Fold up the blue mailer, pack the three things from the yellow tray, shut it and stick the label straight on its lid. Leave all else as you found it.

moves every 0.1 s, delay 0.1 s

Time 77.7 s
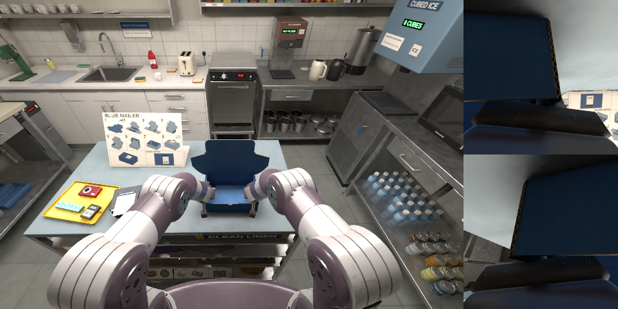C543 R525692377512583554401512504022e531587308 L465691378491581557401485506018e462589304 E500543

hold
hold
hold
hold
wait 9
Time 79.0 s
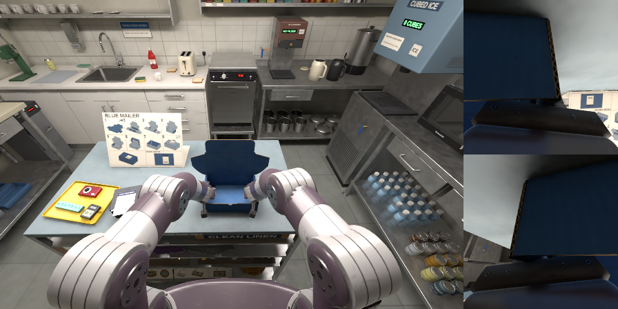C543 R525692376512583554401512504022e531587308 L465691378491582557401485506018e462589304 E500543

hold
hold
hold
hold
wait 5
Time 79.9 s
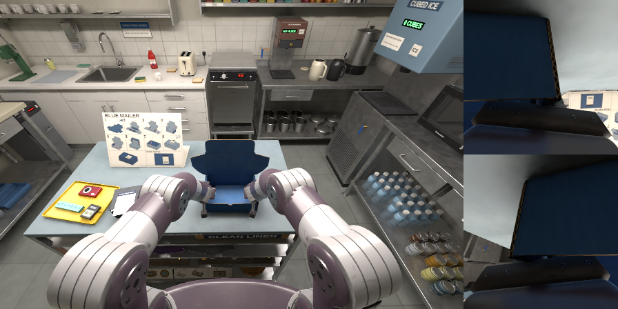C543 R525692377512583554401512504022e531587308 L465691378491582557401485506018e462589304 E500543

hold
hold
hold
hold
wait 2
